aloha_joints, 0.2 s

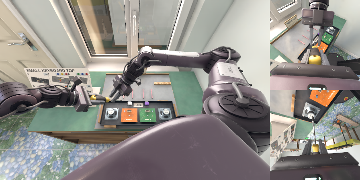R joints 66 61 -77 115 -52 15 52, 428 -73 243, -1 71 -71, -100 -1 0, 25. L joints 102 46 -114 117 -30 15 76, 427 -14 280, 0 -70 -72, -100 0 0, 32. Torso joints 772. Base. Head -30 55. Camera 119 -36 732, 49 -29 -82, -50 -87 0
[1.782, 0.797, -1.990, 2.040, -0.524, 0.255, 1.320, 0.29, 1.152, 1.062, -1.343, 1.998, -0.912, 0.261, 0.909, 0.23, 0.772, 0.000, 0.000, 0.000, -0.524, 0.960]

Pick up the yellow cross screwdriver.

[1.784, 0.790, -1.987, 2.034, -0.531, 0.262, 1.329, 0.00, 1.176, 1.117, -1.316, 2.017, -0.945, 0.313, 0.909, 0.23, 0.772, 0.000, 0.000, 0.000, -0.524, 0.960]
